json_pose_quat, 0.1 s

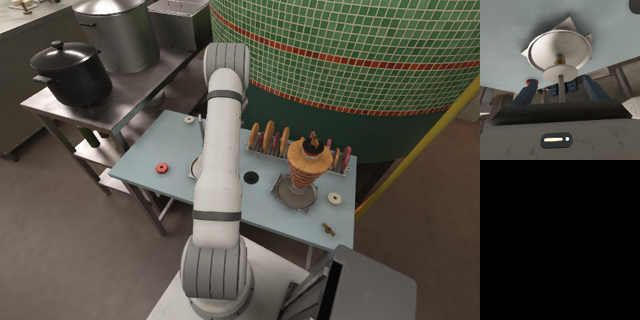R 365 -410 885, 21 58 -79, -93 36 1, 93. Base. Head -61 50. Camera -40 83 1587, 31 -56 -77, -88 -48 0
{"arm": {"position": [0.365, -0.410, 0.885], "rotation": [0.264, -0.535, 0.781, 0.188], "gripper": 0.093}, "base": [0.000, 0.000, 0.000], "head": [-1.066, 0.881]}

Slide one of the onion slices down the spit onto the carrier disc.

{"arm": {"position": [0.396, -0.442, 0.902], "rotation": [0.149, -0.569, 0.788, 0.183], "gripper": 0.067}, "base": [0.000, 0.000, -0.001], "head": [-1.064, 0.881]}
